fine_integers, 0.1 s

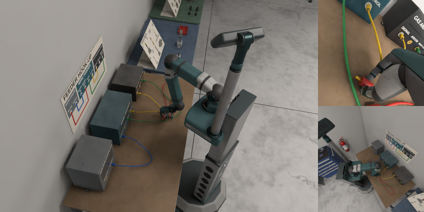R 410 21 865, 0 -3 -100, 100 6 0, 5, tips 15 33 124, 15 61 125, 6 44 66. Base. Camera -339 1058 2438, 41 -52 -75, -76 -64 4
40954,2112,86510,21456,22671,-253,487,1451,3289,12401,1550,6133,12505,634,4419,6646,0,0,0

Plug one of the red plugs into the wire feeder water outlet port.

40849,2054,86486,23818,21318,1031,0,1566,3679,12302,1581,5785,12409,678,4422,6728,1,0,-1
